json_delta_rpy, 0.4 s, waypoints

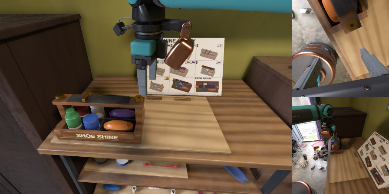R 440 503 1047, 0 0 -100, 100 8 0, 80. Camera 98 366 1245, 77 32 -55, 38 -92 -1

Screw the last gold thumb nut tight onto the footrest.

{"arm": {"position": {"x": -3.5, "y": -5.0, "z": 3.6}, "rotation": {"roll": -0.1, "pitch": 0.1, "yaw": 0.0}}}
